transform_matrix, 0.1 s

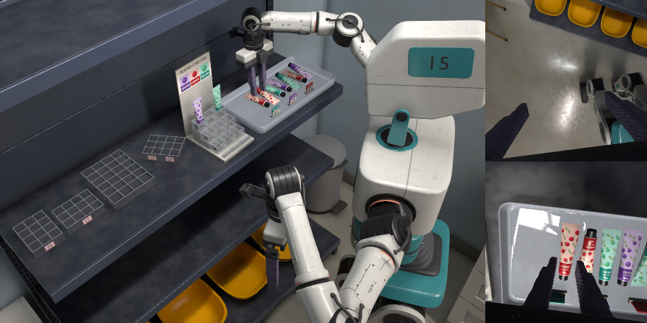R 548 -340 1061, -8 4 -100, -47 -89 0, 31. L 269 331 1106, 0 0 -100, 0 -100 0, 128. Base. Camera 93 974 2079, 27 -66 -70, -94 -33 -4
right matrix: 0.881 -0.466 -0.081 0.548 -0.463 -0.885 0.043 -0.340 -0.092 -0.001 -0.996 1.061; gripper: 0.031
left matrix: 1.000 0.002 0.001 0.269 0.002 -1.000 -0.001 0.331 0.001 0.001 -1.000 1.106; gripper: 0.128
base: 0.000 0.000 0.000

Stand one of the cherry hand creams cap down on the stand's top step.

right matrix: 0.883 -0.463 -0.079 0.547 -0.461 -0.887 0.042 -0.340 -0.090 0.000 -0.996 1.050
